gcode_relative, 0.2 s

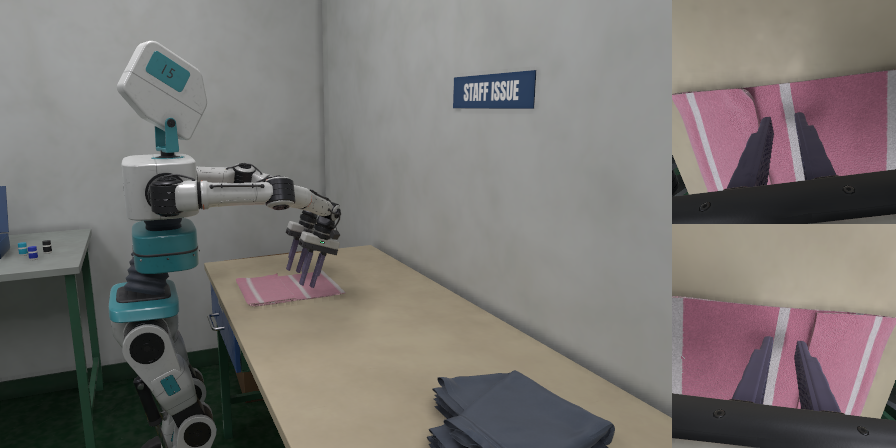R 491 -74 845, -32 0 -95, -95 1 32, 28. L 494 110 845, -33 0 -94, 94 -2 -33, 28. Base. Camera -21 -1814 1441, 33 92 -21, 94 -34 -2

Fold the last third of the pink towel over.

T1 G91 G1 X13.5 Y-2.9 Z9.2 A-0.2 B-2.5 C0.0 S27.7
T2 G91 G1 X14.0 Y3.6 Z9.3 A-0.2 B-2.6 C0.0 S27.7
